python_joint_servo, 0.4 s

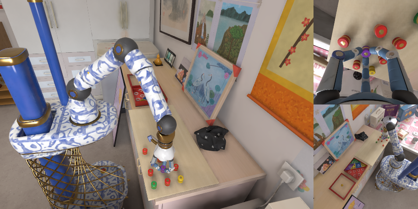R joints 26 44 -27 99 28 43 -67, 402 -348 39, 1 0 -100, 100 0 1, 19, tips 0 -18 146, 16 10 146, -15 8 146. Torso joints 524. Base. Camera 223 -821 723, 22 79 -56, 97 -25 4
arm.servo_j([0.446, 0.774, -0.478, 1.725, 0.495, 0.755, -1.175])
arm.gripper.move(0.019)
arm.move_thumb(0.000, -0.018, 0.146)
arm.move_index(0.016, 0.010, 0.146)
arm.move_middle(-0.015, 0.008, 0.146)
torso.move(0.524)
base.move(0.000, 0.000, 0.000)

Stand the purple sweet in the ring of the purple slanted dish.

arm.servo_j([0.399, 0.687, -0.515, 1.736, 0.443, 0.827, -1.123])
arm.gripper.move(0.005)
arm.move_thumb(0.000, -0.008, 0.142)
arm.move_index(0.003, 0.002, 0.140)
arm.move_middle(-0.001, 0.001, 0.139)
